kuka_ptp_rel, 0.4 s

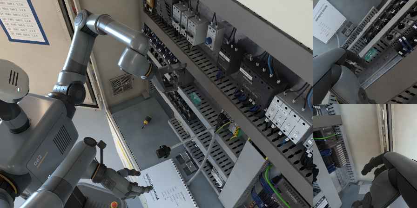R joints 122 51 -99 138 -132 87 -3, 454 1 1156, 59 50 -64, 73 -66 17, 40, tips 16 8 123, 27 85 125, 6 44 75, -13 41 67. L joints 19 122 10 117 -90 78 70, 493 364 1332, 83 55 -11, 6 11 99, 55, tips 16 3 124, 28 -95 125, 6 -44 75, -13 -40 67. Torso joints 716. Camera 615 -295 1974, -20 61 -77, 95 30 -2

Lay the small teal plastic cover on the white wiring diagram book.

R: PTP_REL {A1 0.00, A2 -0.07, A3 0.02, A4 -0.08, A5 0.03, A6 0.00, A7 -0.03}
R: GRIP(40.1)
L: PTP_REL {A1 -2.64, A2 -3.04, A3 -0.93, A4 1.30, A5 -2.84, A6 -6.95, A7 23.91}
L: GRIP(55.5)
